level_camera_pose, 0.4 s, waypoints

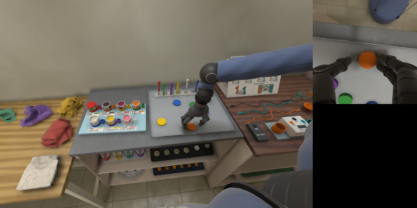R 223 686 481, -1 100 0, -99 -1 -14, 70, tips 0 -47 176, 15 46 178, -15 45 178. Base. Head -15 46. Camera 720, 0 72 69, 100 0 0
R556672370499600500401499486070t500500500i500500500m500500500 B500500500 E500500

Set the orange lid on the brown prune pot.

R555672370500600501401500486072t500499500i500501500m500501500
